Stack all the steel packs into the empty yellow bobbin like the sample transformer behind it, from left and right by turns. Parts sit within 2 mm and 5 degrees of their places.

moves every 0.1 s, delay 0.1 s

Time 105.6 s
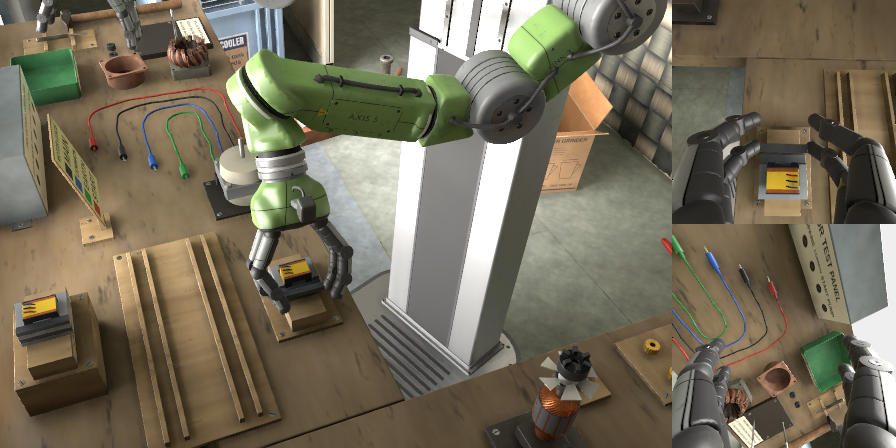C543 R393631511480598493402480501126t518426647i518574647m482574647r482426647e473606514 L489658388517587454406500465052t518534646i518466647m482465647r482535646e551617437

L499500507m500507498r500493499
L500501504
L501502501r500492499
L501501500m500507499r500492499
Lm500507499
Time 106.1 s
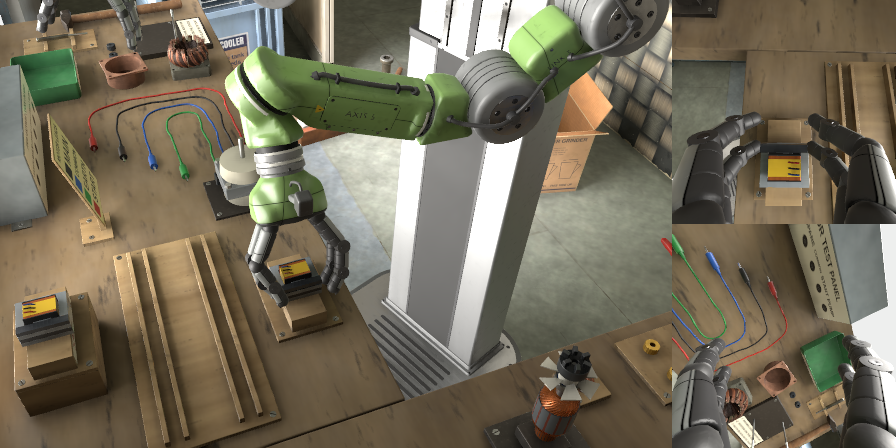C543 R393631511480598493402480501126t518426647i518574647m482574647r482426647e473606514 L488659390517587454406500465052t518534646i518466647m482466646r482535647e551617437

hold
hold
hold
hold
Lt500504501i500495500m500503500r500496499
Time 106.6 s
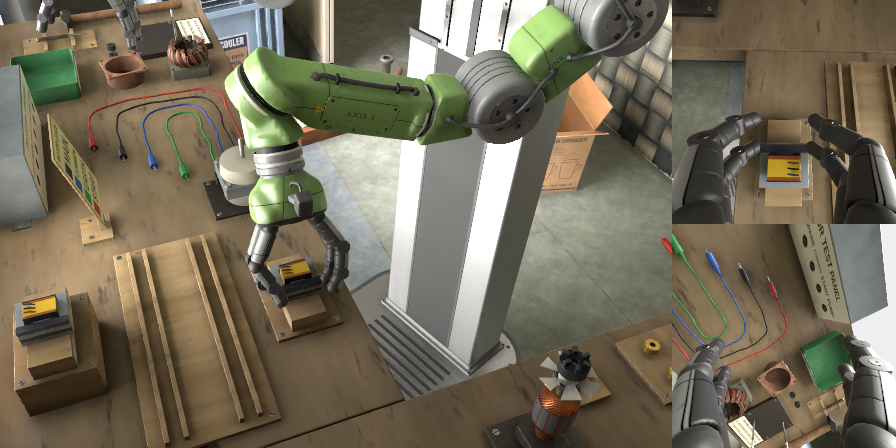C543 R393631511480598493402480501126t518426647i518574647m482574647r482426647e473606514 L488659390517587454406500465052t518534646i518466647m482466646r482535647e551617437

L501500500t500507500i500493500m500499500r500499499
Lm500498500r500500499
Lt500503500m500498500r500501499
Lm500498500r500502500
Lm500497500r500503500
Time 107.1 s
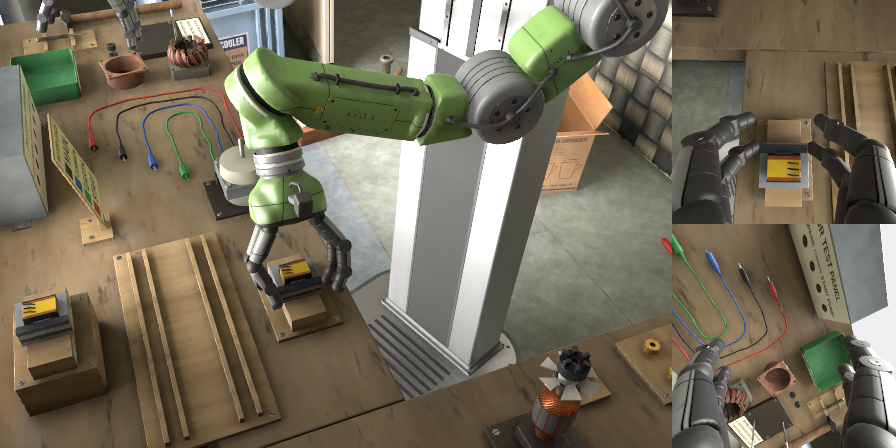C543 R393631511480598493402480501126t518426647i518574647m482574647r482426647e473606514 L488659390517587454406500465065t518541647i518460647m482463647r482536646e551617437

Lm500497500r500504501
Lm500497500
L501498500
L501493500r500501500
L501486501
L499478501
L495472502498500499500
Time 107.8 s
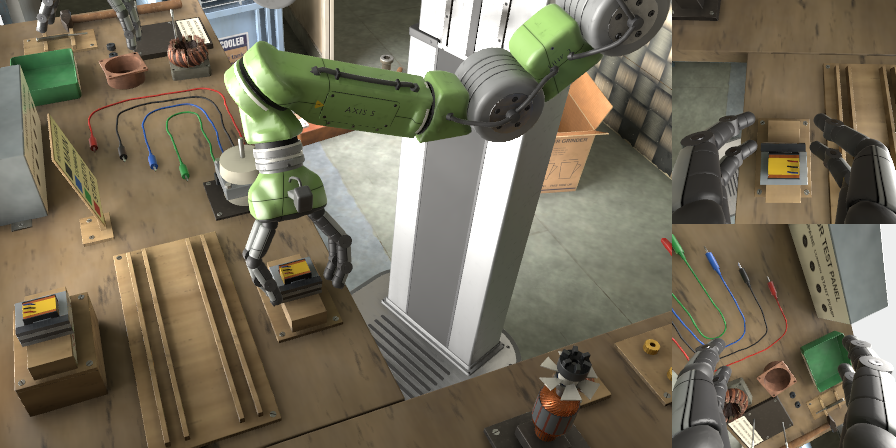C543 R393631511480598493402480501126t518426647i518574647m482574647r482426647e473606514 L488656390517587454406500465065t518541647i518460647m482460646r482540647e551616437

L488471504494500497500
L482472507489500496500
L477470509486499495500
Re500501500 L475469509486500495500e469483504
L477471508487500496500
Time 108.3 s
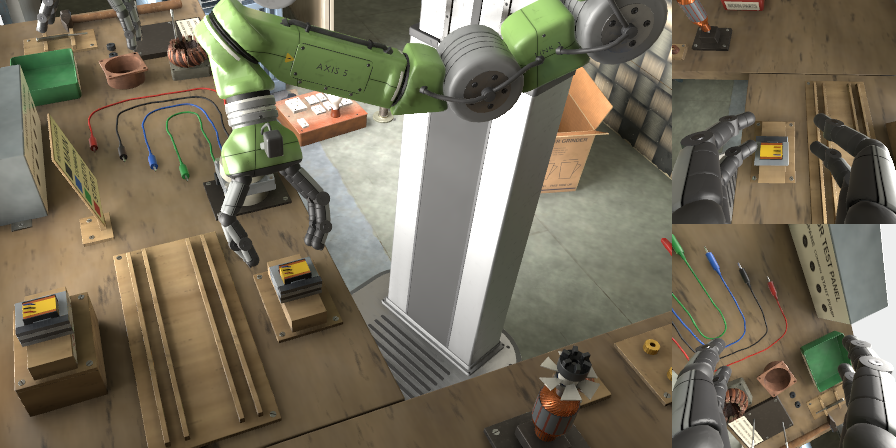C543 R393631511480598493402480501126t518426647i518574647m482574647r482426647e473606514 L480641393522579442407500464065t518541647i518460647m482460646r482540647e541607437

L482477507490500497500e477490505
L488483505493500497500
L492488503495500498500
L495492502496500499500
L498495501
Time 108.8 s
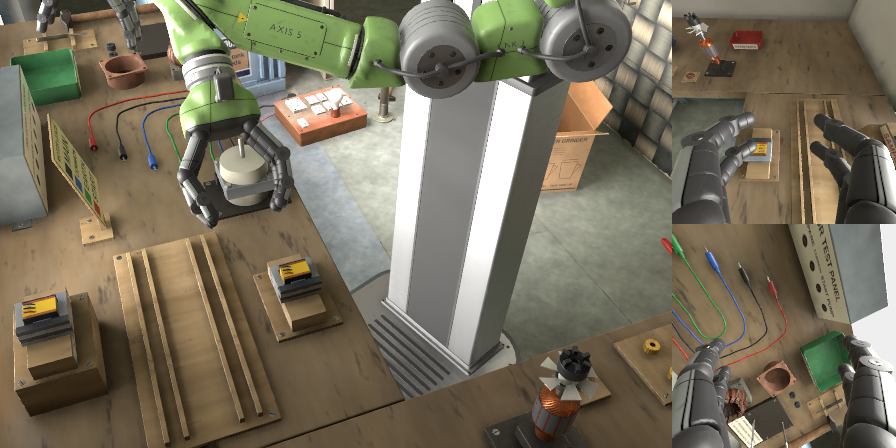C543 R393631511480598493402480501126t518426647i518574647m482574647r482426647e473607514 L471629395527566430407501464065t518541647i518460647m482460646r482540647e530601439

L500498500499500500500
hold
hold
hold
hold
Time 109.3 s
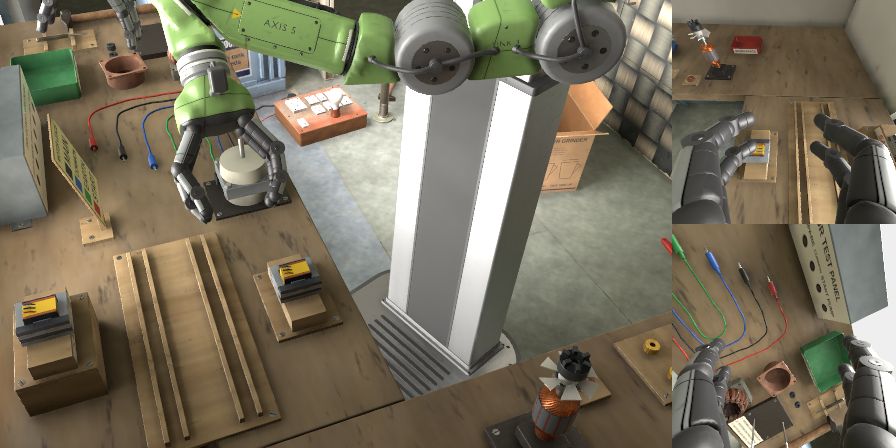C543 R393631511480598493402480501126t518426647i518574647m482574647r482426647e473607514 L470628396528564428407500464065t518541647i518460647m482460646r482540647e529600439

hold
hold
hold
hold
hold
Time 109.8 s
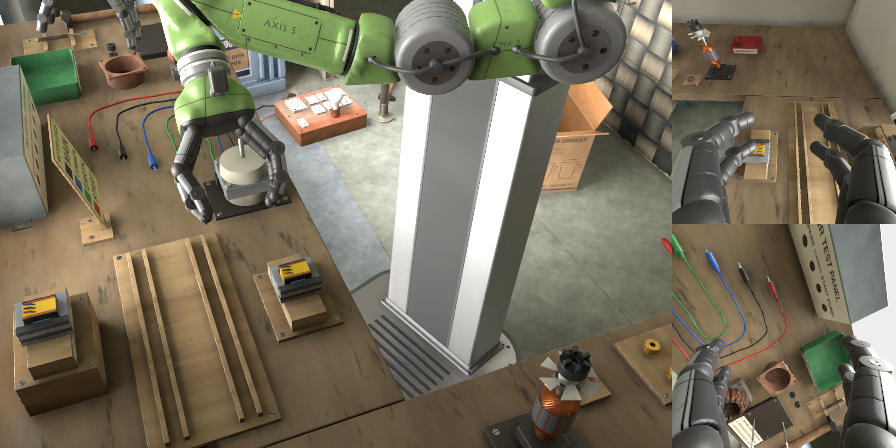C543 R393631511480598493402480501126t518426647i518574647m482574647r482426647e473607514 L470628396528564428407500464065t518541647i518460647m482460646r482540647e529600439

done
